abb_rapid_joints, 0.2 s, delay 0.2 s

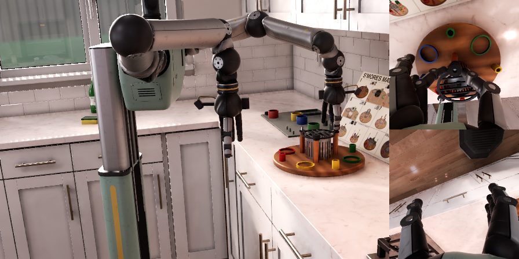R joints 157 74 -146 140 -85 17 59, 338 -358 193, 0 0 -100, 0 100 0, 126, tips 0 -75 145, 23 74 147, 0 74 147, -23 74 147. L joints 105 -3 -127 50 -68 33 -119, 676 51 130, 3 1 -100, 9 -100 -1, 26, tips 0 22 145, 23 -81 143, 0 -21 147, -23 -81 143. Torso joints 824. Base. Camera 456 -1612 573, -16 95 -26, 99 15 -7
T_ROB_R: MoveAbsJ [156.5,73.9,-145.9,140.4,-84.6,16.7,59.0], vmax, fine, tool0;
T_ROB_R: g_MoveTo 126.1;
T_ROB_R: Set_thumb [0.0,-75.3,145.1];
T_ROB_R: Set_index [23.0,73.7,146.7];
T_ROB_R: Set_middle [0.0,73.7,146.7];
T_ROB_R: Set_ring [-23.0,73.7,146.7];
T_ROB_L: MoveAbsJ [104.6,-3.2,-127.4,50.1,-67.9,33.4,-119.2], vmax, fine, tool0;
T_ROB_L: g_MoveTo 26.3;
T_ROB_L: Set_thumb [0.0,22.5,144.8];
T_ROB_L: Set_index [23.0,-80.9,143.3];
T_ROB_L: Set_middle [0.0,-21.5,147.2];
T_ROB_L: Set_ring [-23.0,-81.1,143.5];
Set_torso [824.1];
Set_base [0.0,0.0,0.0];

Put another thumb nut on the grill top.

T_ROB_R: MoveAbsJ [156.6,74.1,-146.0,140.4,-84.7,16.6,59.0], vmax, fine, tool0;
T_ROB_R: Set_index [23.0,73.6,146.8];
T_ROB_R: Set_middle [0.0,73.6,146.8];
T_ROB_R: Set_ring [-23.0,73.6,146.8];
T_ROB_L: MoveAbsJ [101.0,-3.5,-119.2,43.9,-76.0,27.0,-72.7], vmax, fine, tool0;
T_ROB_L: g_MoveTo 31.6;
T_ROB_L: Set_thumb [0.0,25.1,143.9];
T_ROB_L: Set_index [23.0,-80.4,143.3];
T_ROB_L: Set_middle [0.0,-24.4,147.1];
T_ROB_L: Set_ring [-23.0,-80.8,143.4];
Set_base [0.1,0.0,0.0];
